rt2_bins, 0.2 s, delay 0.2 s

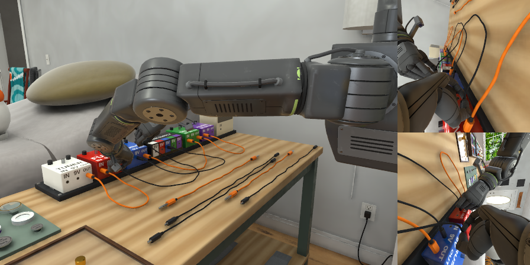R 704 96 857, 64 0 -77, 0 100 0, 0, tips 14 31 90, 16 46 92, 5 37 56, -8 35 51, -18 34 45. L 703 203 802, 60 -1 -80, 2 100 0, 0, tips 15 -31 90, 16 -46 92, 6 -37 55, -8 -35 49, -18 -35 44. Base. Camera -14 725 1135, 59 -77 -25, -80 -61 -1

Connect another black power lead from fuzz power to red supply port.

0 128 128 128 128 128 128 255 128 128 128 128 128 128 128 128 128 128 128 128 128 128 128 127 128 128 128 128 128 255 128 128 128 128 128 128 128 128 128 128 128 128 128 128 128 128 128 128
